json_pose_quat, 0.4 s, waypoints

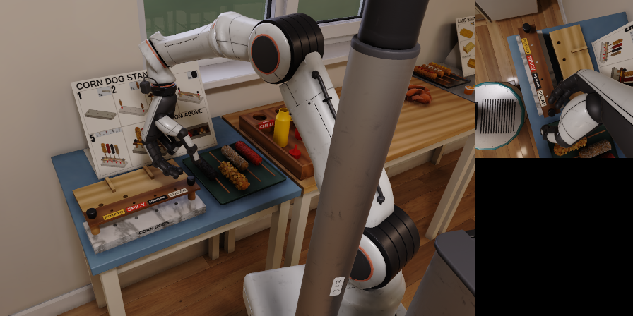R 521 267 147, -45 -54 -71, 32 65 -69, 53, tips 22 29 176, 34 103 178, 9 103 178, -14 57 93, -31 56 85. Base. Camera -327 346 749, 80 -21 -56, -23 -97 4
{"arm": {"position": [0.521, 0.267, 0.147], "rotation": [0.157, -0.240, -0.894, 0.344], "gripper": 0.053, "thumb": [0.022, 0.029, 0.176], "index": [0.034, 0.103, 0.178], "middle": [0.009, 0.103, 0.178], "ring": [-0.014, 0.057, 0.093], "little": [-0.031, 0.056, 0.085]}, "base": [0.000, 0.000, 0.000]}

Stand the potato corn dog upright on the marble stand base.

{"arm": {"position": [0.549, 0.192, 0.137], "rotation": [0.161, -0.036, -0.964, 0.210], "gripper": 0.052, "index": [0.034, 0.104, 0.178], "ring": [-0.014, 0.058, 0.093], "little": [-0.030, 0.056, 0.084]}}
